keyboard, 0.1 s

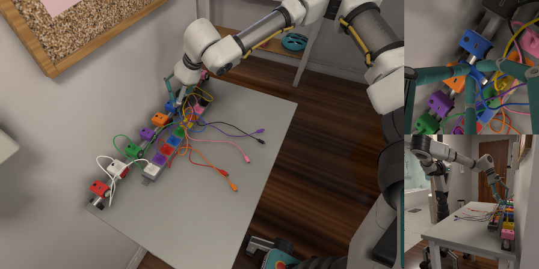R -123 554 600, -39 90 21, 79 44 -43, 10, tips 0 -9 198, 13 6 199, -10 3 199. Base. Camera 681, -3 79 62, 100 4 0

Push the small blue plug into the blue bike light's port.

> r1 x3 thumb 0 -1 1
